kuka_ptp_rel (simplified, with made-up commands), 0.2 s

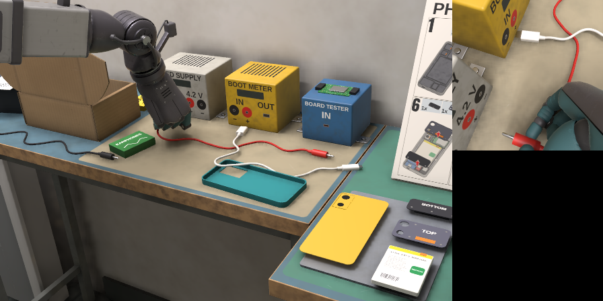R joints 20 74 93 6 -56 86, 664 -163 29, 44 56 -70, -5 -77 -64, 0, tips 18 37 104, 19 59 104, 7 33 70, -8 29 65, -17 31 57. Torso joints 715. Base. Camera -192 -838 505, 75 48 -46, 50 -86 -8

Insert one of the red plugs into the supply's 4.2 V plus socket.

PTP_REL {A1 -0.04, A2 0.05, A3 0.4, A4 -0.23, A5 -0.17, A6 0.22}
GRIP(0.6)
